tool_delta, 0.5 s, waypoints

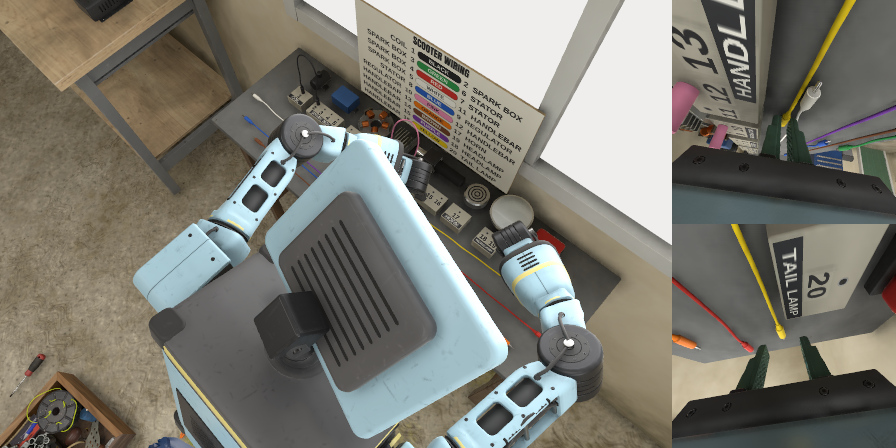R 386 1149 298, 48 77 -43, 67 0 74, 44. L -9 1171 662, -48 76 44, -67 0 -74, 10. Base. Camera 1189, -9 91 41, 100 10 0

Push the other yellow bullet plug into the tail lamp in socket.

R500500502 L501500502500500500490 B500500500
